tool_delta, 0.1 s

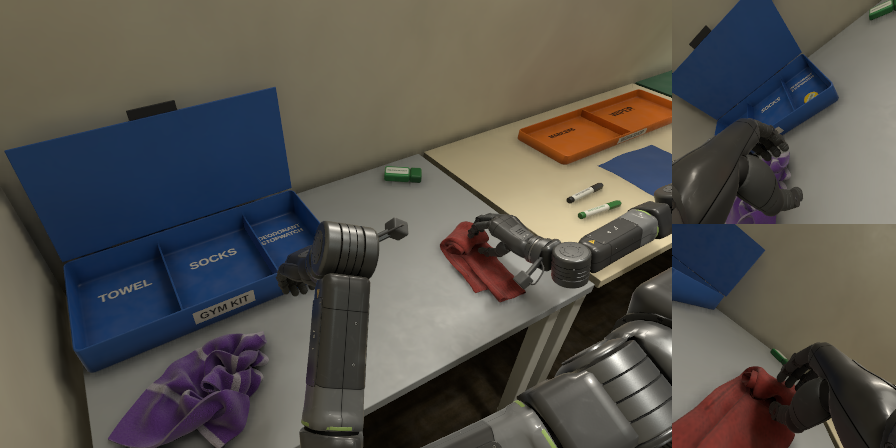R 316 731 808, -37 76 54, -43 -65 63, 27, tips 15 26 124, 21 68 125, 4 68 125, -13 68 121, -28 70 109. L -44 585 516, 0 100 1, 55 0 -84, 51, tips 15 -14 124, 21 -80 125, 4 -80 126, -12 -81 121, -28 -83 109. Base. Camera 777, -2 64 77, 100 3 0

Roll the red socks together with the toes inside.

R500507478516499501522t500488500i500511500m500511500r500511500l500510500 L500500500500500500501t500500500i500500500m500500500r500500500l500500500 B500500500
